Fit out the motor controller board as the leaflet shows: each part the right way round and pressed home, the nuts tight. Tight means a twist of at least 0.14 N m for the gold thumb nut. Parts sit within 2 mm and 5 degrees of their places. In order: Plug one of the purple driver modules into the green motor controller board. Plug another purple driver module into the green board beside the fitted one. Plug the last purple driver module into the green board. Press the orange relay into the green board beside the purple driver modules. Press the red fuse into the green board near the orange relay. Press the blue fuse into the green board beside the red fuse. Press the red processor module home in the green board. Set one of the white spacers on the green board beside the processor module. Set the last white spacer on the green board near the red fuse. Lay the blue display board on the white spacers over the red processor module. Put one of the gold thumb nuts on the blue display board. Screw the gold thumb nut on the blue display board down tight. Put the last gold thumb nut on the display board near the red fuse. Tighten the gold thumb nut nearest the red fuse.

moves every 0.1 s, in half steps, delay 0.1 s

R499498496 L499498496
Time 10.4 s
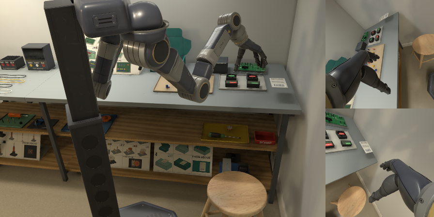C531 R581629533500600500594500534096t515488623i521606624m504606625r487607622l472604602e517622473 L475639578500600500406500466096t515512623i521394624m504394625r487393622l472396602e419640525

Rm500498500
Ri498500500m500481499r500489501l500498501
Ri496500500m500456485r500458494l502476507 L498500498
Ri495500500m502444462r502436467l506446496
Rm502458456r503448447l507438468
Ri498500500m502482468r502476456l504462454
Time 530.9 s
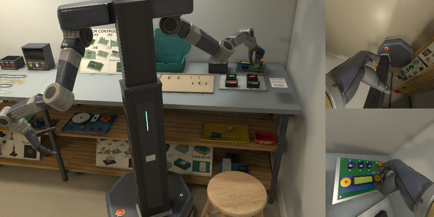C531 R630679668501600500580499559026t515528623i524571625m506565624r490542559l478541552e564629587 L353707525577538552507415552096t515512623i521394624m504394625r487393622l472396602e386635496

Rt500497501i500497500r500499505l501498503
Rt500497501l501498503
hold
Rt500497501m501501500r500500501
Rr500500501l500501501
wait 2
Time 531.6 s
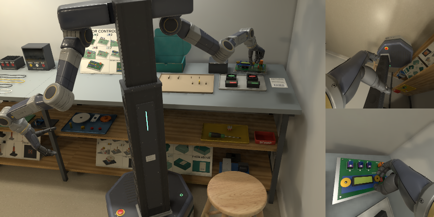C531 R630679668501600500580499559029t515525625i524569625m507569625r490540566l479539558e564629587 L353707525577538552507415552096t515512623i521394624m504394625r487393622l472396602e386635496

R495500505500488500500l500500501
R493498508500474500500
R495498505500470500500
R498498502500470500500
R500496500502470500500t500501499
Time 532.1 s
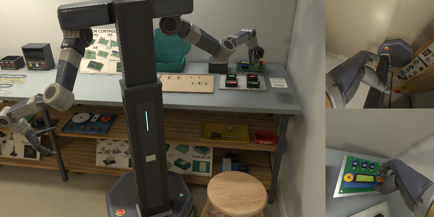C531 R629679669500600500568500573031t515523625i524569625m507569625r490540566l479539559e565629587 L353707525577538552507415552096t515512623i521394624m504394625r487393622l472396602e386635496

R500496498502470500500t500502499
R500498498500468500500
R500500500500468500500
R500500500500470500500
R500498498500472500500
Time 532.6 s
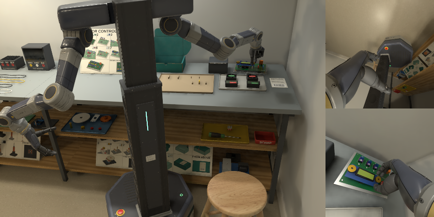C531 R629678669500600500544499590030t515525624i524569625m507569625r490540566l479539559e566626589 L353707525577538552507415552096t515512623i521394624m504394625r487393622l472396602e386635496

R498496498500482500500
hold
R498500500
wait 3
Rt500504500i500496500m500495500
hold
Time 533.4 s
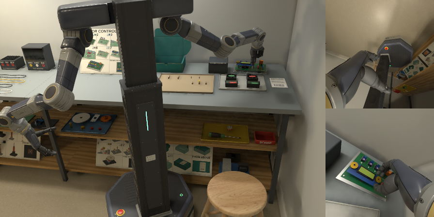C531 R629678669500600500534500594029t515525624i524569625m507569625r490540566l479539559e566625591 L353707525577538552507415552096t515512623i521394624m504394625r487393622l472396602e386635496

R498500500t500504500i500495500m500495500
Rt500504500i500495500m500495500
Rt500504500i500501500m500495500
Ri500501500m499500500
Rt500505499i499496499m499497499
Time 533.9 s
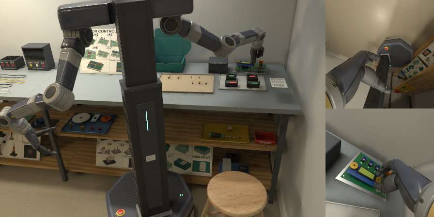C531 R629678670500600500534499594019t515530624i524565625m507562626r490540566l479539559e566625591 L353707525577538552507415552096t515512623i521394624m504394625r487393622l472396602e386635496

Rt502518494i499489497m499490495r500500498l500501498
Rt503525490i498485495m499485493r500500497l501500497
Ri499488496l501501497
R498498500t502526489i498488496m500486494r500500497l501501497
Rt501522491i498490497m500489495r500500497
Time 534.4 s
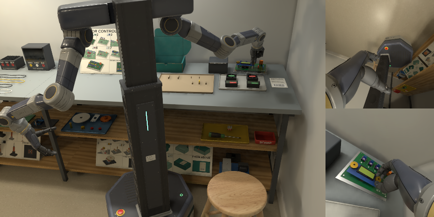C531 R629679669500600500534500594012t516534623i524561624m505560624r490540563l479539556e566625591 L353707525577538552507415552096t515512623i521394624m504394625r487393622l472396602e386635496

R498498500500502500500t502525489i498488496m500487494l500500498
R498498500500506500500t501524490i498489496m500488494r500500497l500500498
R498498502500512500500t501522491i499490497m500489495l500500498
R498498502500518500500r500501497l500501498
R498498502500524498500t502524490i498490496m500488494l500501498
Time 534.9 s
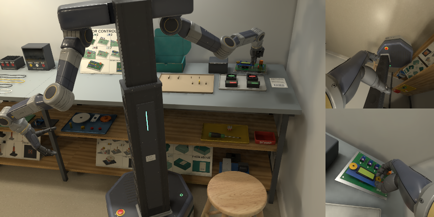C531 R629679669500600500541500591012t515534623i524560625m505560625r490540559l479540553e566626590 L353707525577538552507415552096t515512623i521394624m504394625r487393622l472396602e386635496

R498498502500526498500t503527488i497489496m500486494
R498498502500524500500t505531485i497487495m500484492r499501499l500501499
R500498502500524500500t506532485m499483492
R500498502500522500500i498487495m499482491r500501499
R500498500502518500500t508532484r500501499
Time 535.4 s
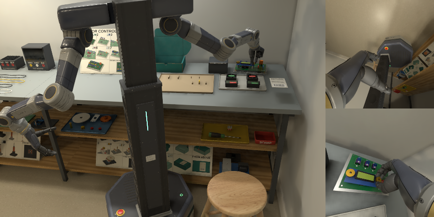C531 R628679669500600500560500580011t511534623i524559624m505561625r490542557l478542551e566627587 L353707525577538552507415552096t515512623i521394624m504394625r487393622l472396602e386635496

hold
R502498502500504498500
hold
hold
Rt511531485i497487495r500501499
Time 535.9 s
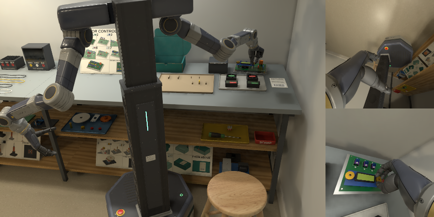C531 R628679669501600501565499576010t510535623i524558624m503560625r490542556l478542551e565627586 L353707525577538552507415552096t515512623i521394624m504394625r487393622l472396602e386635496

hold
hold
R500500500
hold
hold
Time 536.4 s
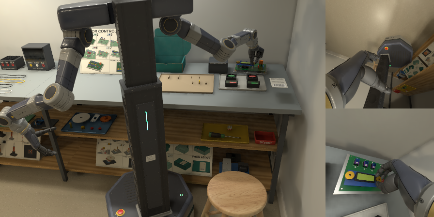C531 R628679669501600501565499576010t511534623i524558624m503560625r490543556l478542551e565628586 L353707525577538552507415552096t515512623i521394624m504394625r487393622l472396602e386635496

hold
R500500500500500500500
Ri496486494m502483491
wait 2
Rt508523491i498490496m502487494
R500500500t502507498i500497499m501496499
Rt500499500i501501500m500501500
Rt500498500i500502500m499502500
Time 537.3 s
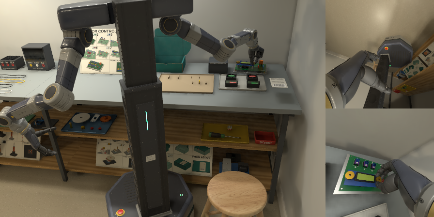C531 R628679669501600501565499576012t511533623i524559625m503561625r490543556l478542551e565628586 L353707525577538552507415552096t515512623i521394624m504394625r487393622l472396602e386635496

Rt500497500i500503500m499503500
Rt501496500i500505500m499504500r500500501
Rt503493500i500507500m502506500r500499502l500500503
Rt503495501i500506501m503504500r500498506l501498505
Rt503496501i500503501r500499504l500499503
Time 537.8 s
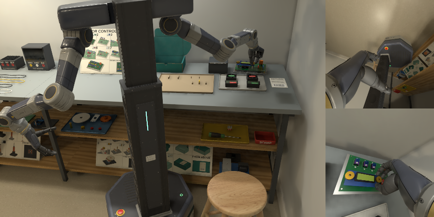C531 R628679669501600501565499576025t513527623i524566625m503567625r490542557l478542552e565628586 L353707525577538552507415552096t515512623i521394624m504394625r487393622l472396602e386635496

Rm502501500r500497504l501498505
Rt502499501r500498504
hold
Rl500500502
Rr500501502
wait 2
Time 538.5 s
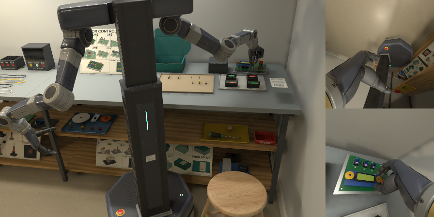C531 R628679669501600501565499576028t515525625i524568626m506568625r490540565l479539559e565627586 L353707525577538552507415552096t515512623i521394624m504394625r487393622l472396602e386635496

R500498500500490500500i500501500
R500498500500478500500t502499500
R502498500500472500500t501499500
R500498500500472500500t499500500
R498498500500472500500
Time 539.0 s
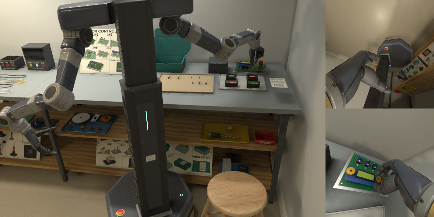C531 R629679669501600500552499585030t516524625i524569626m506568625r490540566l479539559e566626587 L353707525577538552507415552096t515512623i521394624m504394625r487393622l472396602e386635496

R498498498500472500500
R500498498500474500500
R500498498500476500500
R500498500500484500500
R500498500
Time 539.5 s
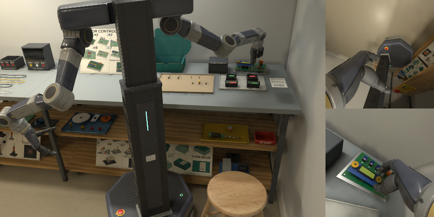C531 R629678669500600500530500595029t515525625i524569626m506568625r490540566l479539559e567624591 L353707525577538552507415552096t515512623i521394624m504394625r487393622l472396602e386635496

hold
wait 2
Rt500506500i500494500m500495500
R500500500500498500500
Rt500506500i499494500
Rt500505499i499500499m500495500
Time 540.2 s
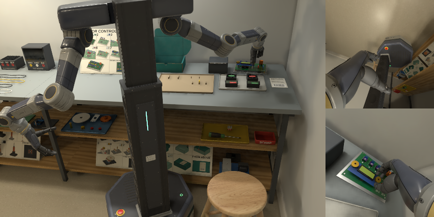C531 R629678669500600501528499596021t515529625i524566626m506564625r490540566l479539559e567624592 L353707525577538552507415552096t515512623i521394624m504394625r487393622l472396602e386635496

Rt500501499
Rm500495500
Rt500507498i500494499m500497498
Rt502522493i499487497m500491495r500500498l500500498
Rt504533486i498482495m499486492r500500497
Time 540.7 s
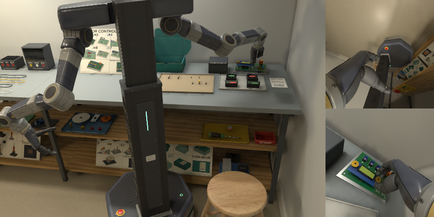C531 R629678669500600500528499596017t515531624i524564625m506562625r490540566l479539559e567623592 L353707525577538552507415552096t515512623i521394624m504394625r487393622l472396602e386635496

Rt504535484i498485495m499484492l501500497
Rr500500497
Ri497485494r500500497l501501498
R497498503500502500500t502532485l500500498
R497498503500508500500r500500497l500500498
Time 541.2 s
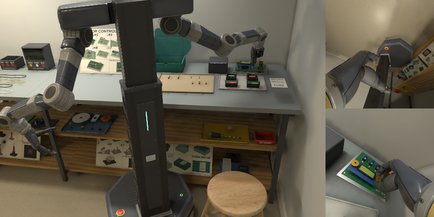C531 R629679669500600500529500596011t516535624i523562625m505560624r490540561l479540556e567624592 L353707525577538552507415552096t515512623i521394624m504394625r487393622l472396602e386635496

R497498503500516500500
R497498505500526500500r500501497l500501498
R499498504500530500500
R499498504502530500500
R499498504502530498500r499501499l500501498
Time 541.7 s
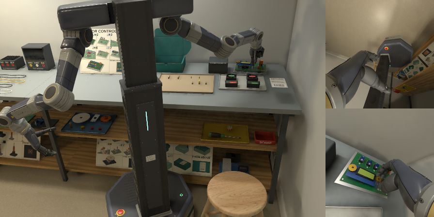C531 R629679669500600500547500588011t513534624i523560624m504560624r491541558l479541553e567625588 L353707525577538552507415552096t515512623i521394624m504394625r487393622l472396602e386635496

R499498504500530498500e491516498
R499498504500530500500e489520506
R501498504500530500500t510532485m501483492r500501499
R501496504500528500500
R501496504500526500500
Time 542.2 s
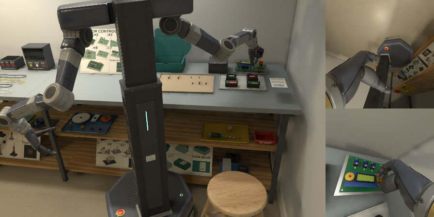C531 R628679670500600500569500572011t509535623i523559624m506562625r490542556l478542551e565628587 L353707525577538552507415552096t515512623i521394624m504394625r487393622l472396602e386635496

Rt513532485i498488496m498482491r500501499
R501498504502506500500
Rt515533484
R500496502
Rt516533484
